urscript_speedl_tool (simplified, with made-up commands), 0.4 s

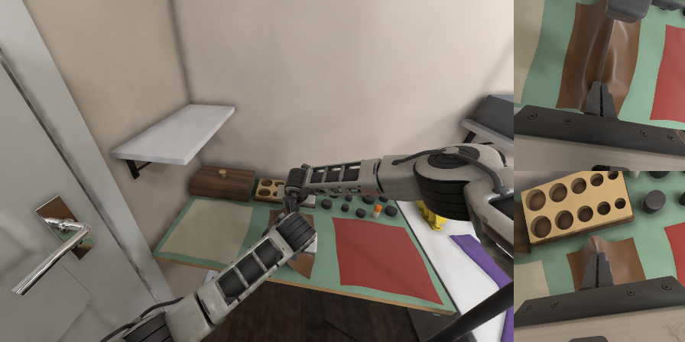R 129 488 500, 10 87 49, 98 0 -21, 2. L 95 488 346, 10 87 49, 98 0 -21, 2. Base. Head 0 34. Camera 562, 0 56 83, 100 0 0

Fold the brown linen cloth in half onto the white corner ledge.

right: speedl(in_tool([0.042, -0.001, -0.074, 0.00, 0.00, 0.00]), a=5)
right: rq_move(255)
left: speedl(in_tool([0.043, -0.001, -0.073, 0.00, 0.00, 0.00]), a=5)
left: rq_move(255)
set_base([0.000, 0.000, 0.000])
set_head([0.00, 0.00])
